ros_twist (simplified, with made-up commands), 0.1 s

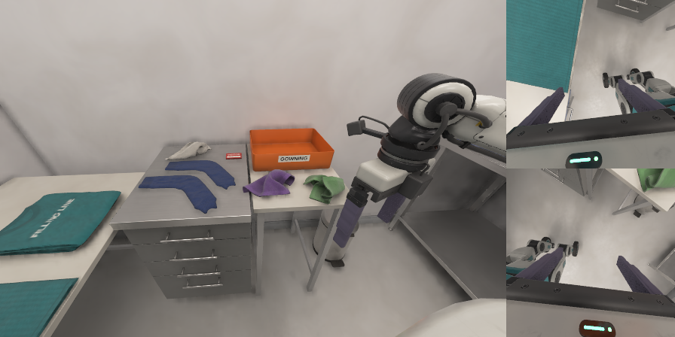R 271 -360 1067, 0 0 -100, 0 -100 0, 128. L 270 360 1068, 0 0 -100, 0 -100 0, 128. Base. Head -26 34. Camera 149 -40 1388, 74 -36 -57, -44 -90 0

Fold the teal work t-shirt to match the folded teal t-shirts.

right_twist: {linear: {x: 0.000, y: 0.000, z: 0.000}, angular: {x: 0.00, y: 0.00, z: 0.00}}
right_gripper: {position: 0.128}
left_twist: {linear: {x: -0.005, y: 0.007, z: -0.006}, angular: {x: 0.00, y: 0.00, z: 0.00}}
left_gripper: {position: 0.128}
cmd_vel: {linear: {x: 0.196, y: 0.006}, angular: {z: 0.53}}
head: {pan: 0.00, tilt: 0.00}
